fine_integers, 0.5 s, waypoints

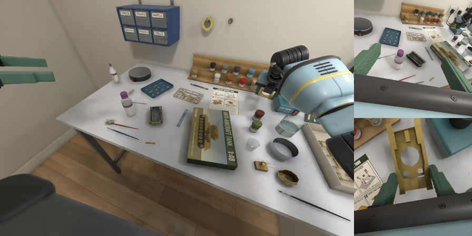R 803 -243 87, 43 -18 -88, -40 -92 0, 57. L 426 420 291, 81 -48 -32, -50 -87 4, 110. Base. Head 16 46. Camera 230 22 429, 66 19 -72, 27 -96 0
80350,-24341,8689,28998,-5991,7248,5737,42628,41959,29143,22432,-5590,15885,11000,0,0,0,2769,8087

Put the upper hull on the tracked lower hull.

76411,-21123,10599,29506,1243,8685,5247,42625,41963,29150,22431,-5586,15886,11000,-4,-3,0,2769,8087
